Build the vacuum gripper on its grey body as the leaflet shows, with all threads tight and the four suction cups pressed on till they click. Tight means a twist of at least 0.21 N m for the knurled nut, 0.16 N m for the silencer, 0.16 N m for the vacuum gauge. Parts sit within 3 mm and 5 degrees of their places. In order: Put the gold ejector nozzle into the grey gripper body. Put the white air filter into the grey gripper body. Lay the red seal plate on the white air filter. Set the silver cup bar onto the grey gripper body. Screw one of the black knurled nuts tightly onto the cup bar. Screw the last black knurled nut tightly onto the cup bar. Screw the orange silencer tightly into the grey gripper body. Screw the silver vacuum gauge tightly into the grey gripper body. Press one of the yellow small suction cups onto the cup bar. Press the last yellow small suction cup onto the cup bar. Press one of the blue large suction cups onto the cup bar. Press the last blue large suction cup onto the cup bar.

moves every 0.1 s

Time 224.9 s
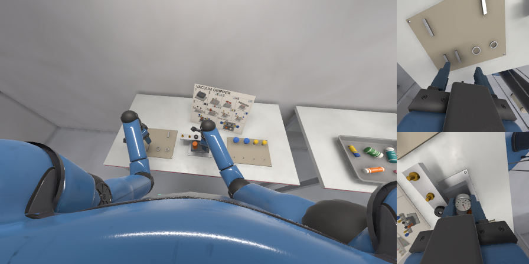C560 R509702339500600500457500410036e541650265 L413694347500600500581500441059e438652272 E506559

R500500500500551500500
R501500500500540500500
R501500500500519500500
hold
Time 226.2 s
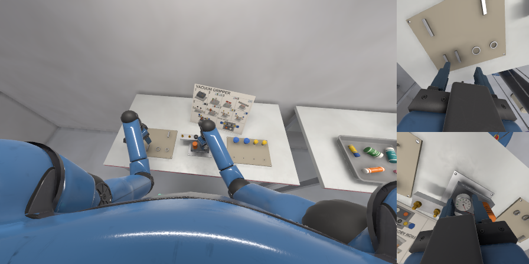C560 R509701339500600500420500440044e541650265 L413694347500600500581500441059e437652272 E506559

R500500499500456500500
R500500500500447500500
R500500500500445500500
R500499500500445500500
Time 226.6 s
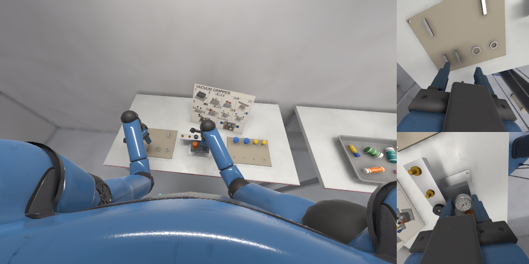C560 R509702339500600500487500401044e540650265 L413694347500600500581500441059e437652272 E506559

R500500500500445500500
R500500500500445500500
R501500500500445500500
R500499500500445500500
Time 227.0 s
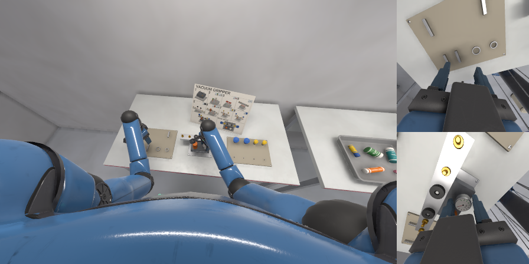C560 R509702339500600500565500424044e540650265 L413694347500600500581500441059e437652272 E506559

R500499500500445500500
R500500499500445500500
R500500499500445500500
R500500500500445500500
